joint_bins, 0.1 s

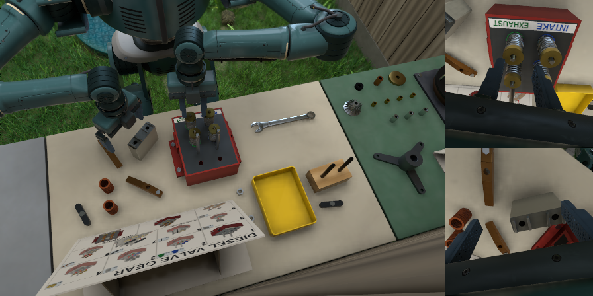R joints 85 49 -92 136 -96 89 -136, 302 -156 113, -1 -1 -100, -67 74 0, 110. L joints 97 23 -93 129 -95 87 -84, 316 31 161, 17 -2 -99, 17 98 1, 39. Torso joints 397. Base. Camera 754 -57 881, -40 17 -90, 28 96 5

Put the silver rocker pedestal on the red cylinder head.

128 120 128 125 128 129 133 255 128 145 129 129 130 128 113 91 128 128 128 128
